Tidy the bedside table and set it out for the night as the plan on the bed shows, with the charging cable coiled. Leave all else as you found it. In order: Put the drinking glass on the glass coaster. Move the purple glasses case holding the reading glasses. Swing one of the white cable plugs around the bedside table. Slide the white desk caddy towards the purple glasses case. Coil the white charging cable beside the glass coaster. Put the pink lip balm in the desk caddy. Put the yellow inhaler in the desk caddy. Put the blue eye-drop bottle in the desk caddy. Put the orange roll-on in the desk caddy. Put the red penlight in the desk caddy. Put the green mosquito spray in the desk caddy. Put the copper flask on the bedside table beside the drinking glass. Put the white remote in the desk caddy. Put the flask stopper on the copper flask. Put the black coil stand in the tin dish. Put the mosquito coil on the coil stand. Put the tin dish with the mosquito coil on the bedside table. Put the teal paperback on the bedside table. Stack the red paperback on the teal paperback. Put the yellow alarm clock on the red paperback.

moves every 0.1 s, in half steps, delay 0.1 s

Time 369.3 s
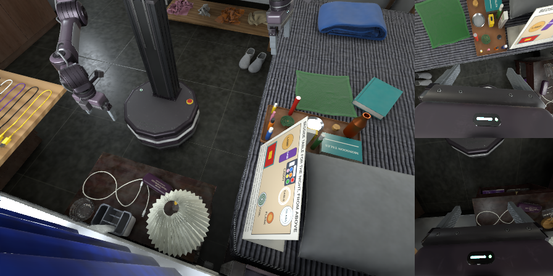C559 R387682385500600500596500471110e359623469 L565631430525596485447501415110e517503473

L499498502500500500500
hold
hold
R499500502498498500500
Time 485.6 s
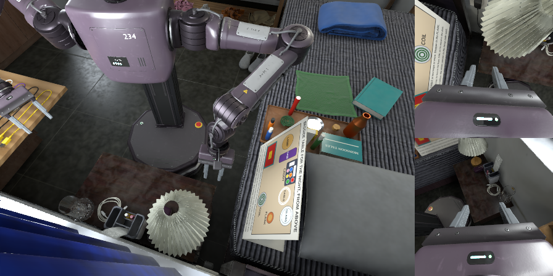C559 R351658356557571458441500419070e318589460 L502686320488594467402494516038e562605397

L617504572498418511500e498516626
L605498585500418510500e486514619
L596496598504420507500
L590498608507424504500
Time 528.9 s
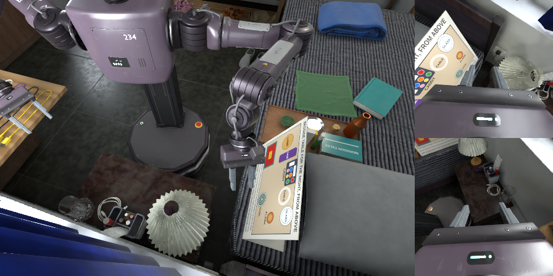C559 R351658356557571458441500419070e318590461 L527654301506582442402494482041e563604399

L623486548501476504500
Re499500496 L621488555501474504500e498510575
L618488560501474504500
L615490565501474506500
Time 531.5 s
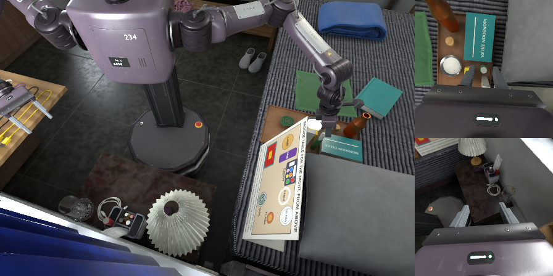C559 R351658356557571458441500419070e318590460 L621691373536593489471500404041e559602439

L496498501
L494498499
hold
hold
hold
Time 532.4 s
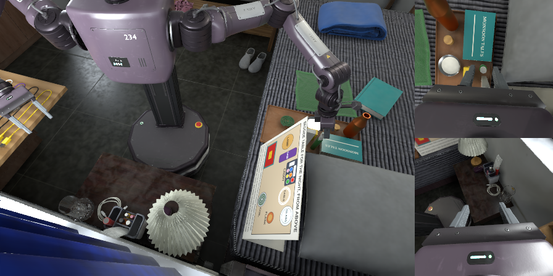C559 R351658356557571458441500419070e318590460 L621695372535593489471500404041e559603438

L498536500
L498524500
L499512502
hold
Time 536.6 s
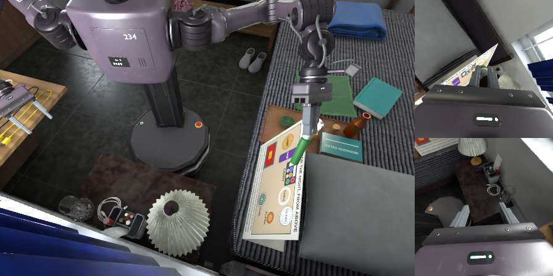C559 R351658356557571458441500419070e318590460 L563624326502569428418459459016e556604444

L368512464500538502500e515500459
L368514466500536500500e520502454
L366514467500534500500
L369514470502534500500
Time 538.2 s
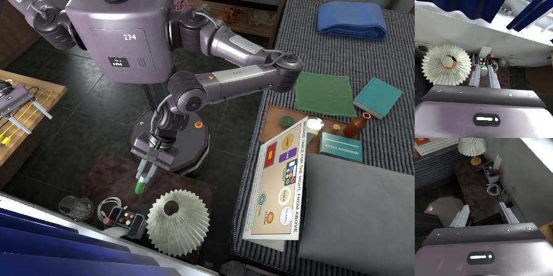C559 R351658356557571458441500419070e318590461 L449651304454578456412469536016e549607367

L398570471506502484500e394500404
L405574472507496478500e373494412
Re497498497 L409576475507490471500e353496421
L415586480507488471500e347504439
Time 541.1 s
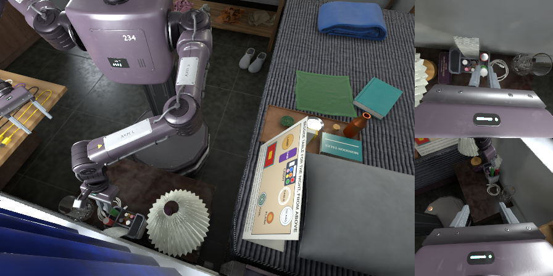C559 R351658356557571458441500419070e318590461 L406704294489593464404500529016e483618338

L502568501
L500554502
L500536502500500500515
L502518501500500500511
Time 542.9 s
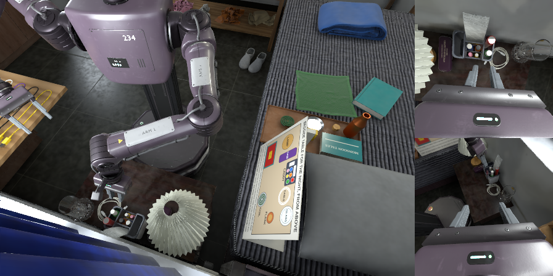C559 R351658356557571458441500419070e318590461 L417699307481595476404487526027e501619339

L604498596522486515500e630508559
L613510583515486509500e622502571
L620522569507484504500e617500584
L627530557502480501500
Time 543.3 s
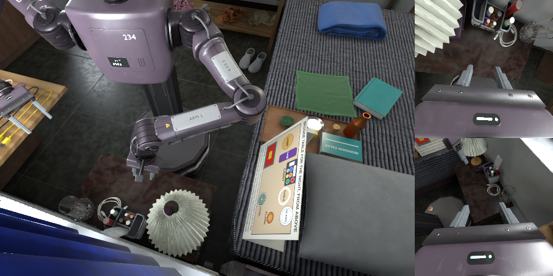C559 R351658356557571458441500419070e318590461 L439698327472595489405473513057e530621351

L629532547498478500500
L630534542496478499500
L632534542495478495500
L631530540492478494500
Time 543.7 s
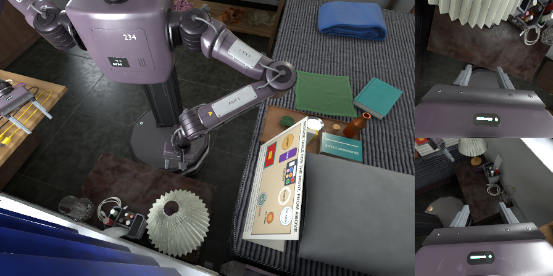C559 R351658356557571458441500419070e318590461 L468705338473595484404472498057e553619376

L632526544490476494500
L632520550488476495500
L629510555488476495500
L626502562488476493500e496424625
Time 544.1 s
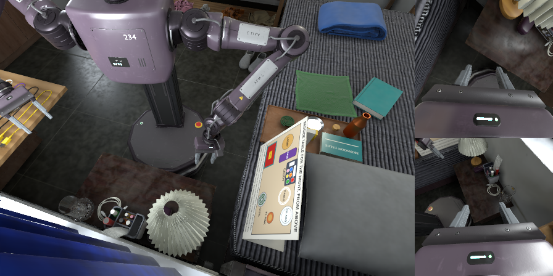C559 R351658356557571458441500419070e318590461 L497710347481594473405476482057e563608406

L622496569486476493500e479424623
L618488572484476494500
L619484576486476493500
L618480576486476493500
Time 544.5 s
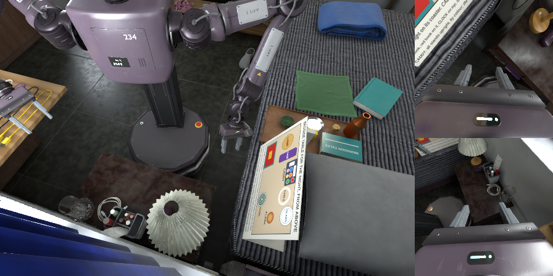C559 R351658356557571458441500419070e318590460 L525710362492592461408478467057e560591432

L619480574486478495500e452446565
L620480569486478495500e456462556
L624480560488480493500e465476542
L629480555488480495500e475486531
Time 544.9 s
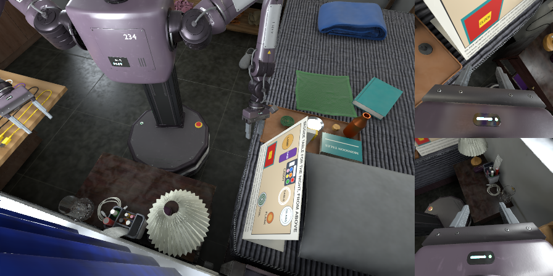C559 R351658356557571458441500419070e318590460 L551705377503587451414477454057e550578447

L633480546488480495500e485500522
L635482539490480494500e492510518
L636480533490482494500e500518510
L637478528492484494500e507522504
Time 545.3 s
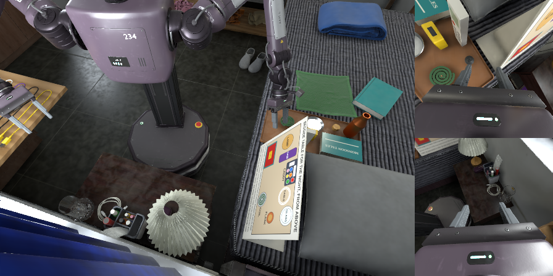C559 R351658356557571458441500419070e318590460 L577702387514583446420477445057e546577452

L638476526494482493500e512526499
L638474524496482493500e515528494
L637472522498482492500
L638468518500480490500
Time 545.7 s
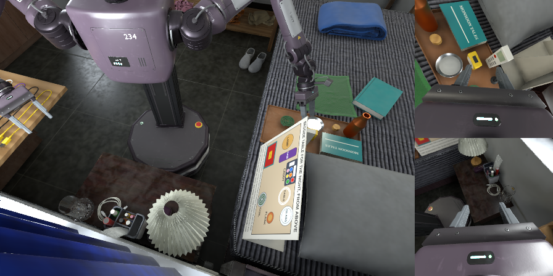C559 R351658356557571458441500419070e318590460 L612696393526579444428477435057e548583452

L635460512505476486500
L635454504506474482500
L635450498509466477500
L630454493510460475500
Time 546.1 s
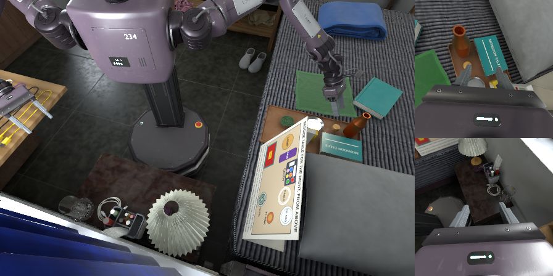C559 R351658356557571458441500419070e318590460 L642688396542576451438484423057e554588446

L607474492509458477500
L583494494505460480500e524536453
L550506496504470484500e517534467
L522510499504482491500e509518477
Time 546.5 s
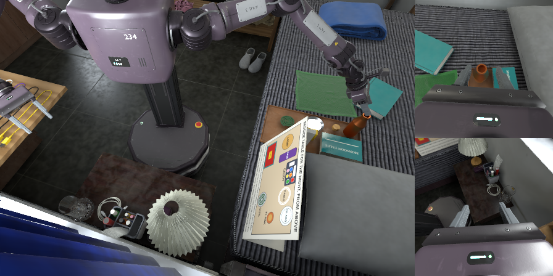C559 R351658356557571458441500419070e318590460 L665682394563571469459496409057e560594434

L508506500503490495500
L502502501
L498502500500498498500
hold
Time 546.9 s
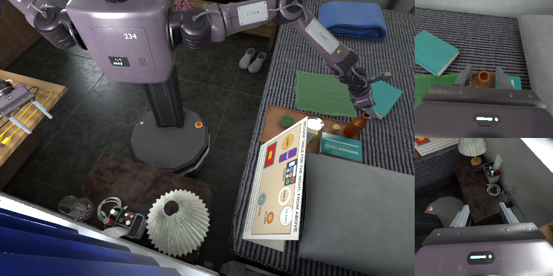C559 R351658356557571458441500419070e318589460 L671684394571568479471500404057e561597431

hold
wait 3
L496496501
hold
hold
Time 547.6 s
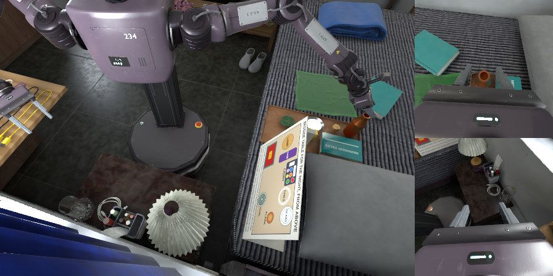C559 R351658356557571458441500419070e318589460 L670684394571567479471500404057e561597431

hold
L496508499
L493522498
L495536497
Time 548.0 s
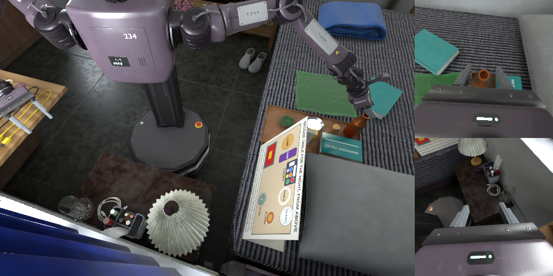C559 R351658356557571458441500419070e318589460 L670686394571567479472500404057e561597431

L496544499
L496538499
L498524500
L498510500
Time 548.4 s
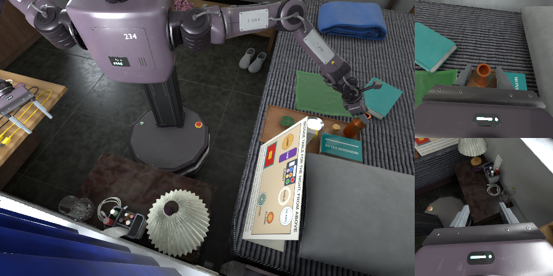C559 R351658356557571458441500419070e318589460 L669695393571567479471500404057e562601426

hold
hold
L498498500500502500465
hold
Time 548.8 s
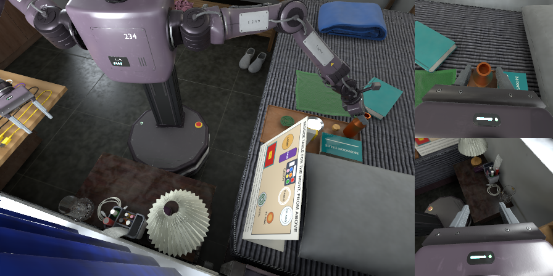C559 R351658356557571458441500419070e318589460 L669696393571567479471500404057e563602425

L500498500500500500500
hold
hold
hold
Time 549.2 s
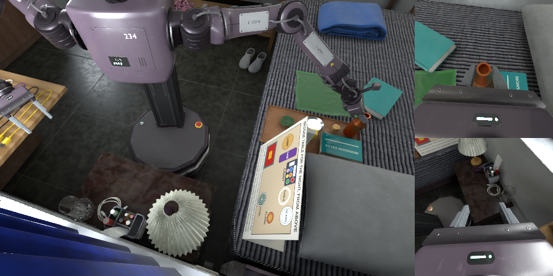C559 R351658356557571458441500419070e318589460 L669696393571567479471500404038e563602425

hold
hold
L498500500
L499490502
L499478502
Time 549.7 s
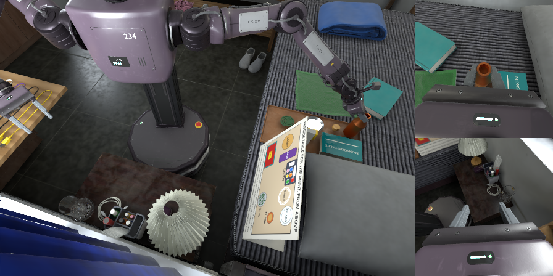C559 R351658356557571458441500419070e318589460 L669695393571567479471500404032e563602425

L500458502
L499446502
L498450500
L498464500
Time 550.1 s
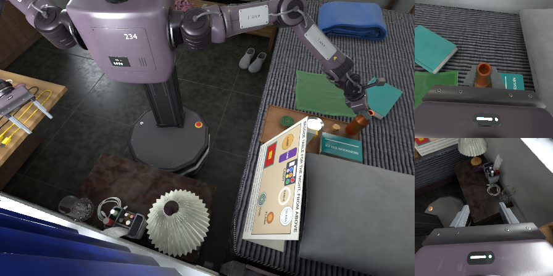C559 R351658356557571458441500419070e318589460 L669689393571568479471500404032e561598429

L498482500
hold
hold
L492482500500508498500e496498517
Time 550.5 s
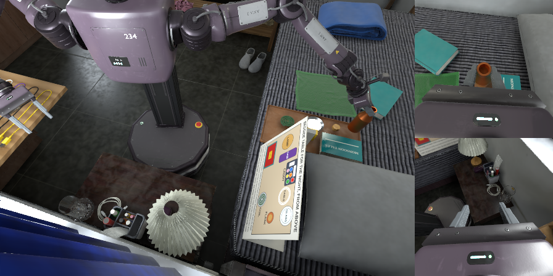C559 R351658356557571458441500419070e318589460 L669685393571567479471500404032e561596431

L481470498500518498500
L460460497500532500500
L435456495500544500500
L402458495500556498500
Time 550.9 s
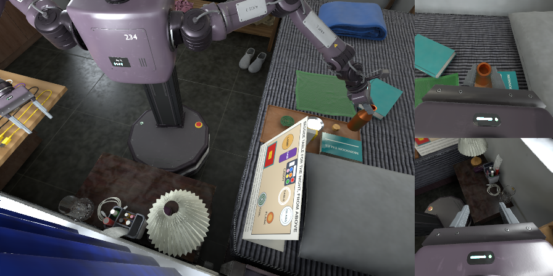C559 R351657356557571458441500419070e318590460 L665680393567568469458500409032e558592437

L373470496500562498500
L359484495500562500500e453454553
L353494495500560500500e455460544
L349500496500558500500
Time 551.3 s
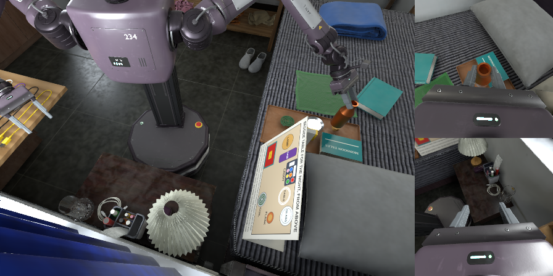C559 R351658356557571458441500419070e318590460 L639674392548567444423501436032e549580450

L349506496500554500500
L348512492498552500500e482462494
L349514490498550500500e501458463
L349518488500548500500e514460441
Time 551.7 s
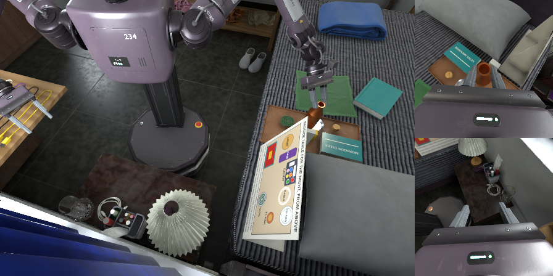C559 R351658356557571458441500419070e318590460 L607675391521567429404501472032e542571453

L350524485500548502500e517472444
L351528481500546502500e516484455
L354528474500544502500e515492461
L356528467500542502500e519500460
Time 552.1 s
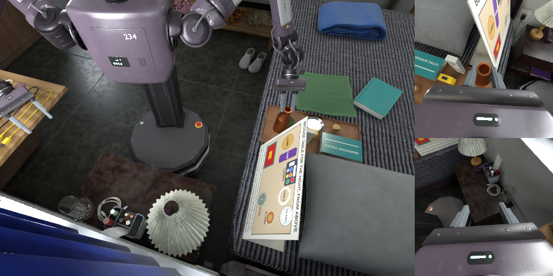C559 R351658356557571458441500419070e318590460 L574680388495567426400501507032e544564442

L359530462500540500500e523506457
L364534457500538500500e527516458
L367534452500538502500e529526460
L368534450500536502500e532536461
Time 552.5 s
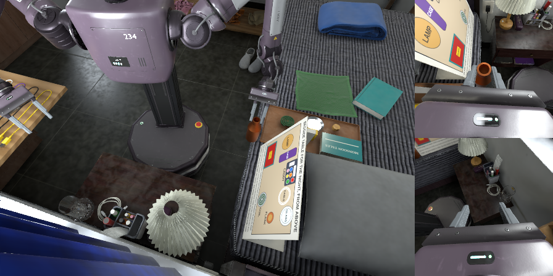C559 R351658356557571458441500419070e318590460 L543688379473568431407501537032e549565433

L370532449500534502500e533546465
L372530449499534502500e534556469
L373530451499532502500
L370526449500530500500
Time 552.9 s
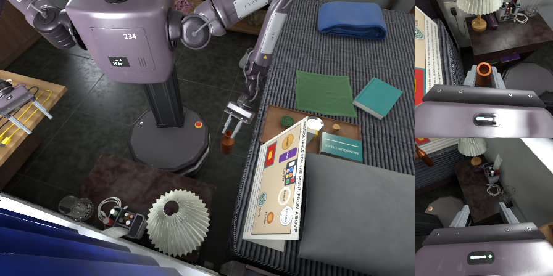C559 R351658356557571458441500419070e318590460 L514696368455567441421500561032e557575425

L371522451500528500500
L371516453499526502500
L368510456499526502500
L367500461500524500500
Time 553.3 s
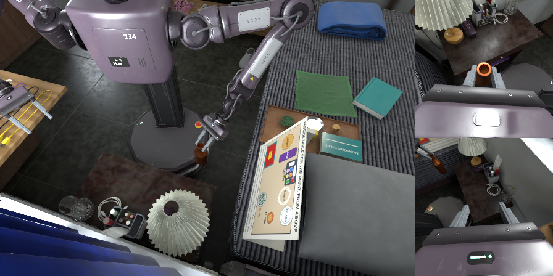C559 R351658356557571458441500419070e318590460 L485702357443567453436500577032e563595415

L366492465500522500500
L365488469499520502500
L365486469499520502500e464604412
L363482472500518502500e445598400
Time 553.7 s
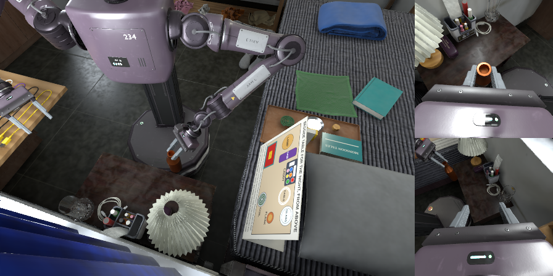C559 R351658356557571458441500419070e318590460 L455702349436568463450500587032e562619400

L363480472500516500500e430590398
L364480474499516502500e414580400
L363480472499516502500e402566403
L364484474500514502500e389552408
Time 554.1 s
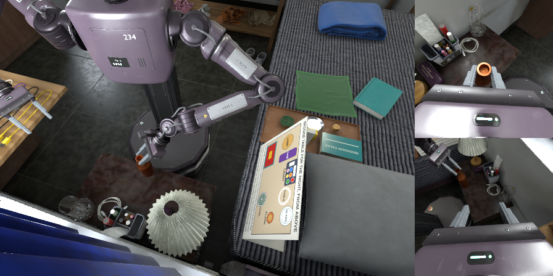C559 R351658356557571458441500419070e318590461 L425699342432568472462500593032e546639378

L364484474499512502500e381538418
L366490473498510500500
L370496474500510500500
L383512477500510502500
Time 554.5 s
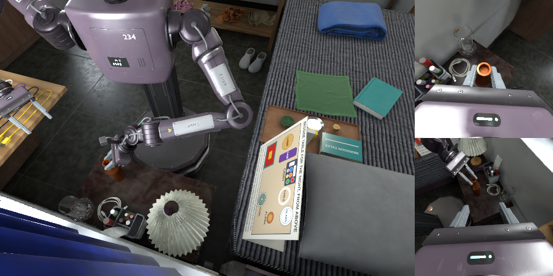C559 R351658356557571458441500419070e318589461 L394697336430568479471500596031e519649359

L405526482499506502500
L441530488499504502500
L472526495
L491516498
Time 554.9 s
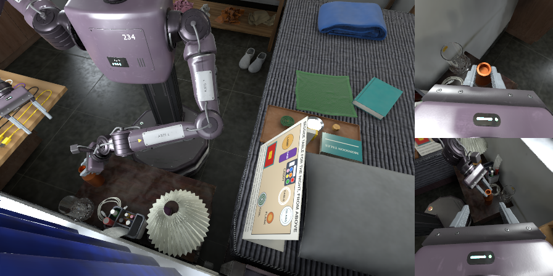C559 R351658356557571458441500419070e318589461 L372702332428567483477500597032e498651354

L499506502500500500500
hold
hold
hold
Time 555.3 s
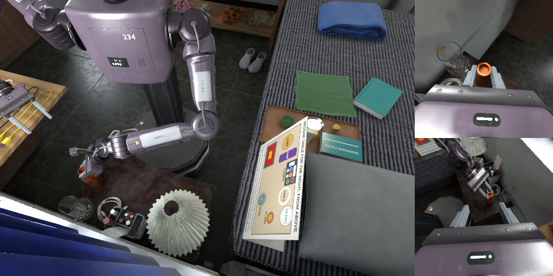C559 R351658356557571458441500419070e318589461 L371705332428567483477500597032e496652354

hold
hold
L504496501
hold
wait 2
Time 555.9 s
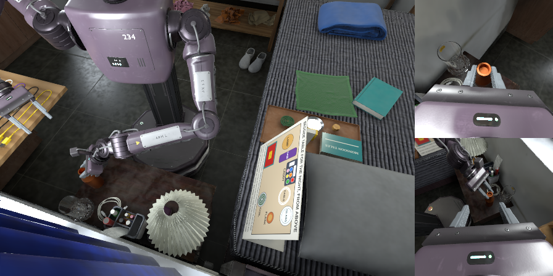C559 R351658356557571458441500419070e318589461 L371705332428567483477500597032e497652354

L501510504
L499524504
L501528504
L500526502500500502519
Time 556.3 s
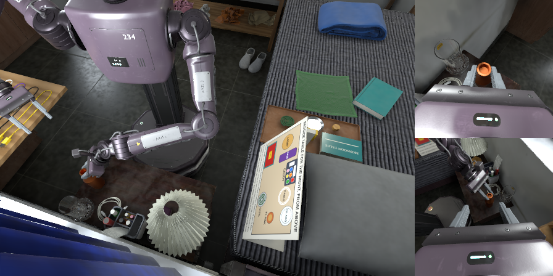C559 R351658356557571458441500419070e318589461 L371709332428567483477500597032e496653355

L502516501
L502502501
hold
hold
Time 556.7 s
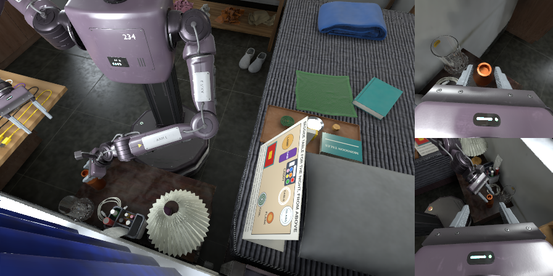C559 R351658356557571458441500419070e318589461 L371712332427567483477499597051e496654356

hold
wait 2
L500482502
L502464501
L514438499501492498500
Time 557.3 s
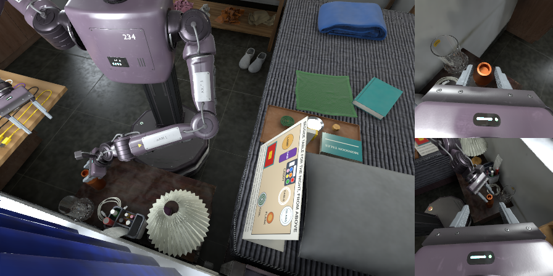C559 R351658356557571458441500419070e318589461 L371711332428567483477499597051e496654356

L534422496504482493500
L568422492506472490500
L602432487509464487493e555490505
L624448484512460489500e563490511
